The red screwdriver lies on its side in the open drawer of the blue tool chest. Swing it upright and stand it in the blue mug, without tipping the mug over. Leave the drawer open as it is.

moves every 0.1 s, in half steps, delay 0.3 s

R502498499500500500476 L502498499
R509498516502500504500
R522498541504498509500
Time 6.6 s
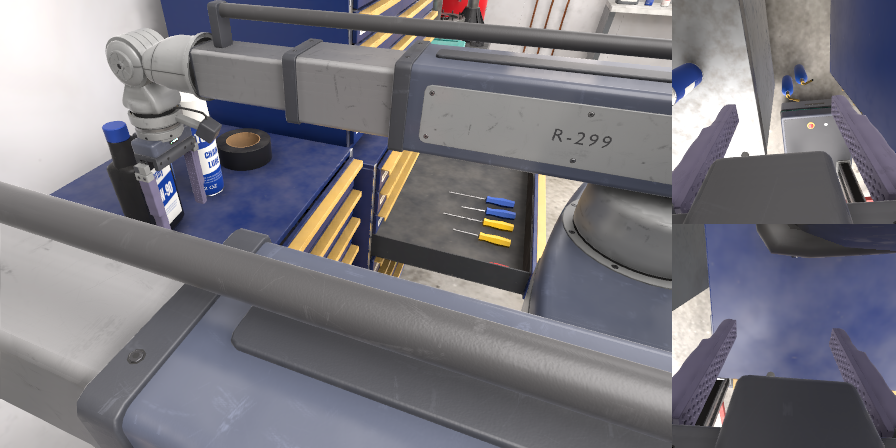C537 R436601386500600500537500593080e459538376 L371601320500600500537500593080e395538310

R538496571509498516500
R551494591513498521500
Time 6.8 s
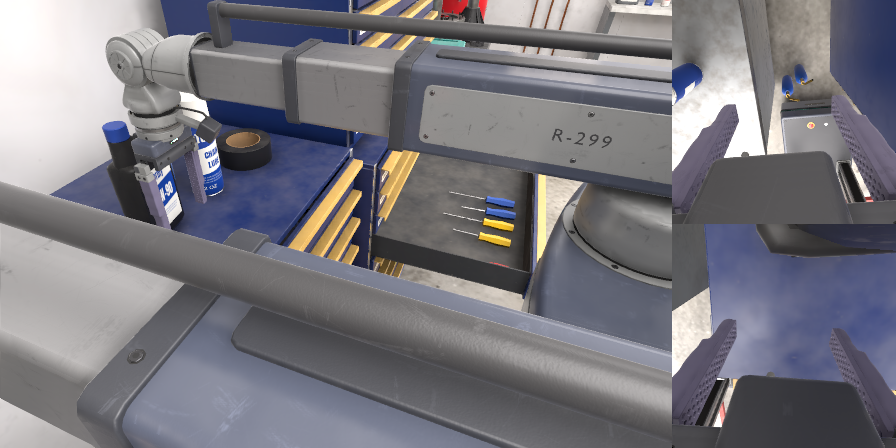C537 R436601386499600500537500593080e460538377 L371601320500600500537500593080e395538310

R560490603516498523500
R568488604518496523500
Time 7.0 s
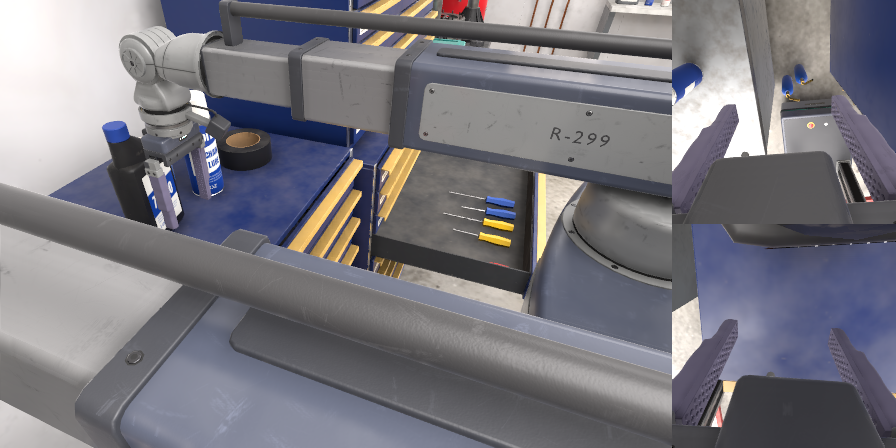C537 R439601393495600502536500593069e466538381 L371601320500600500537500593080e395538310

R573486602519496520500
R576482598520498517500
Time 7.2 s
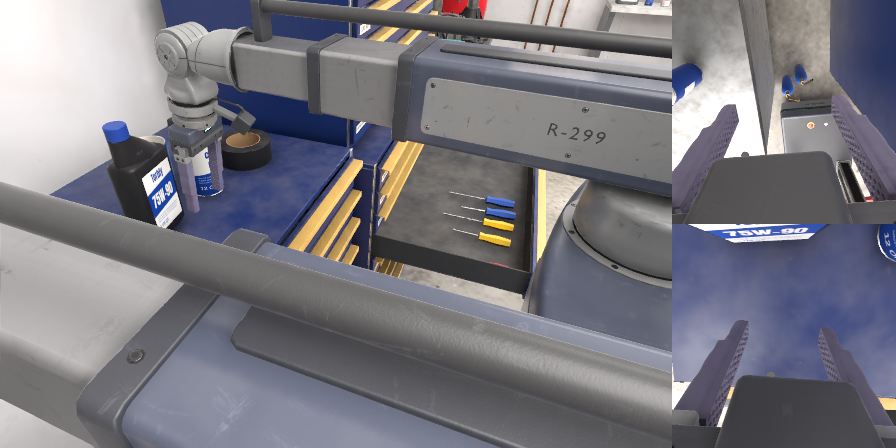C537 R446600406485598509535497594056e475538386 L371601320500600500537500593080e395538310

R582480596522500517500
R585478590523500514500
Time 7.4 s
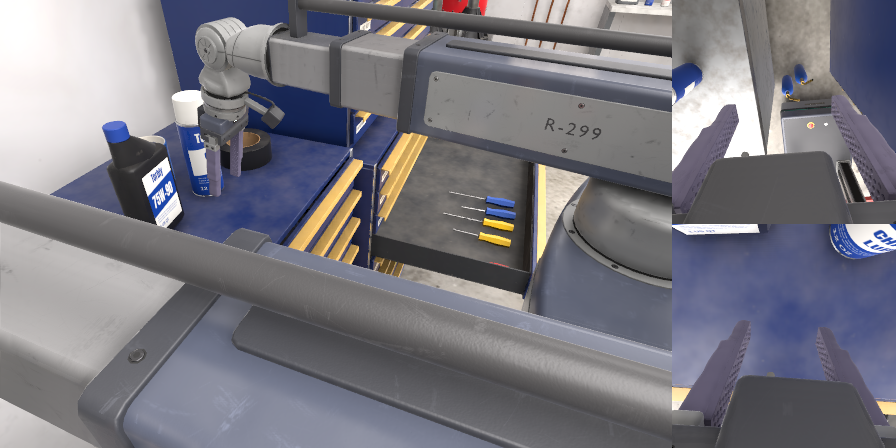C537 R451599413479597513534495594056e485538391 L371601320500600500537500593080e395538310

R588478585524498511500
R593476582525498509500
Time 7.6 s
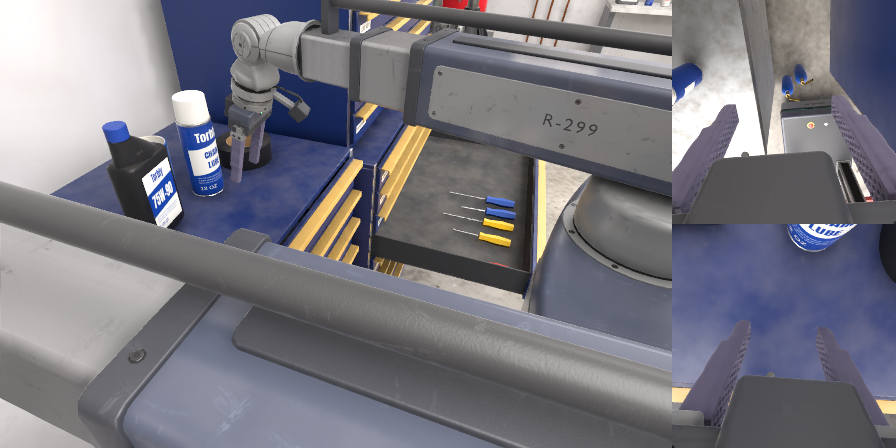C537 R459597423474594520535490593056e495538395 L371601320500600500537500593080e395538310

R598476578525500507500
R600476573524502505500
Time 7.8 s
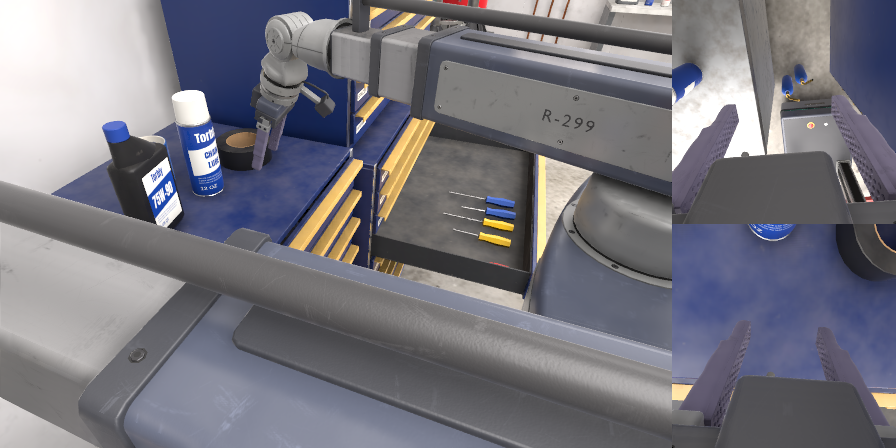C537 R467595432469591526534485593056e505538398 L371601320500600500537500593080e395538310

R603478570523502503500
R606478566522502500500
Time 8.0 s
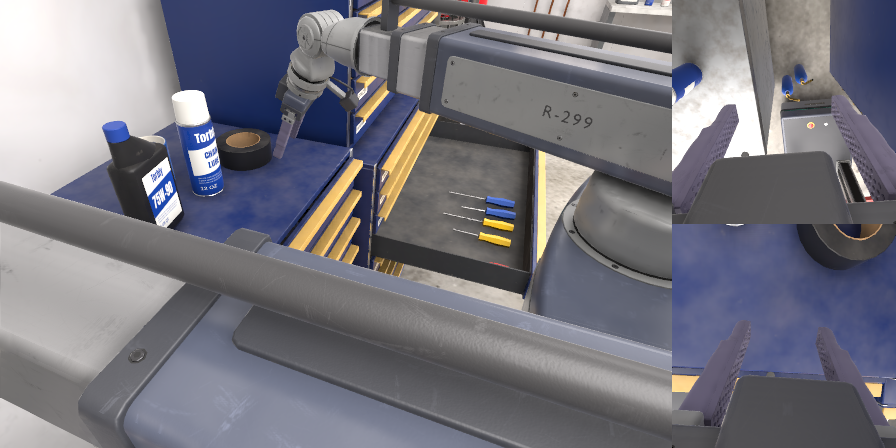C537 R477593440467588534534478591056e515538400 L371601320500600500537500593080e395538310

R608480561519502499500
R611482558518502497500
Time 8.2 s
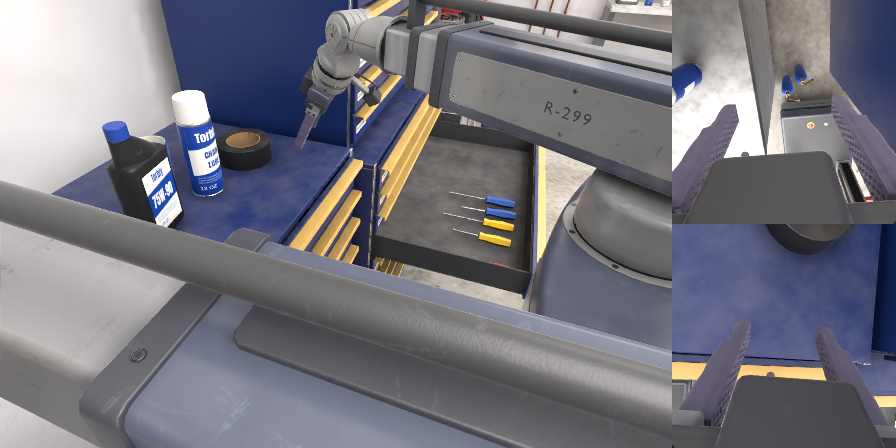C537 R487591447465585540535472589056e524538402 L371601320500600500537500593080e395538310

R613484552516504496500
R613486548515504494500
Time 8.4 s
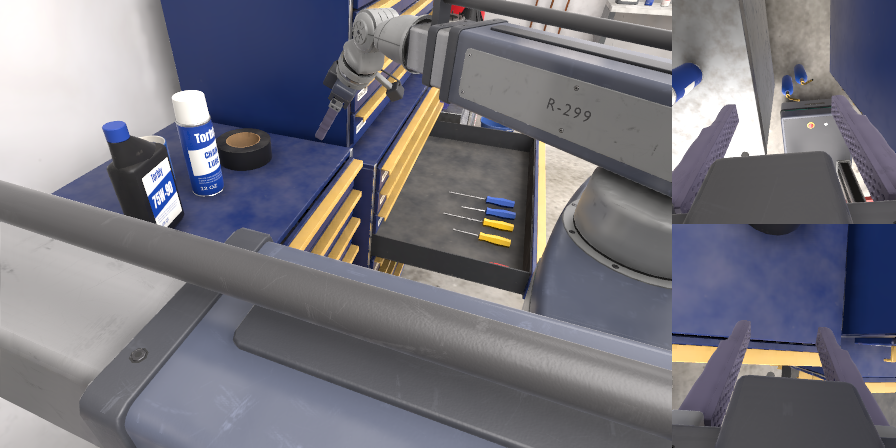C537 R497589454466582546536466587056e532538403 L372601320500600500537500593080e395538310

R616488544512504493500
R618492544510502492500
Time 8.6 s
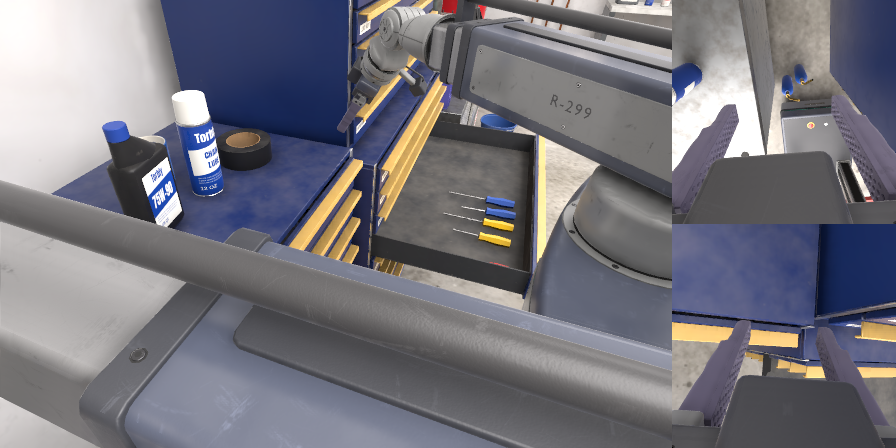C537 R509588459467580551536461585056e540538405 L372601320500600500537500593080e395538310

R618494539506502493500
R621496534504502494500
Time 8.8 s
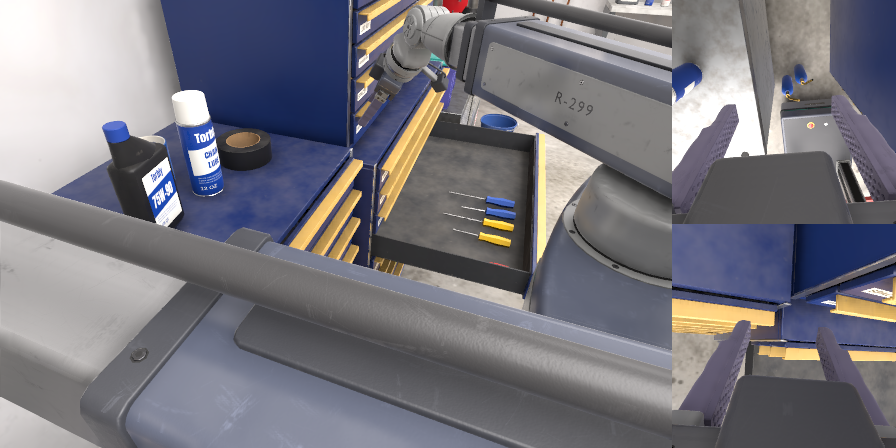C537 R520587464469578555536456583056e548538406 L372601320500600500537500593080e395538310

R621498529503502492500
R622500527501502493500
